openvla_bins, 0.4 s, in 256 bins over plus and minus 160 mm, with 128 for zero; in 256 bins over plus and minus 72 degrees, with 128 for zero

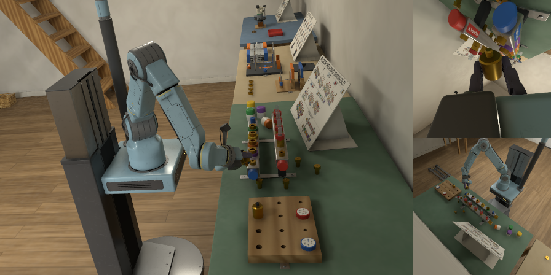R 134 61 1278, 74 4 67, -61 45 66, 30. Base. Camera 1591, -11 -89 -44

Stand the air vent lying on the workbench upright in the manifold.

153 108 129 199 129 142 0 128 128 128
